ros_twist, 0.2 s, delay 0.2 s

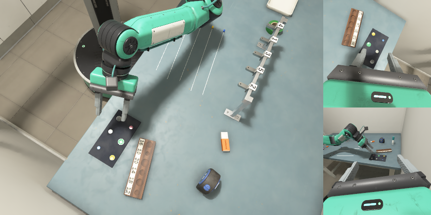R 627 -300 288, 39 88 -28, 92 -39 7, 110. L 714 30 112, 53 -29 -80, -39 -92 8, 61. Camera 916 110 656, -33 11 -94, 20 98 4

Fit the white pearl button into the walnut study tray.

right_twist: {linear: {x: 0.000, y: 0.000, z: 0.000}, angular: {x: 0.00, y: 0.00, z: 0.00}}
right_gripper: {position: 0.110}
left_twist: {linear: {x: 0.016, y: -0.020, z: -0.099}, angular: {x: 0.17, y: 0.09, z: 0.06}}
left_gripper: {position: 0.061}
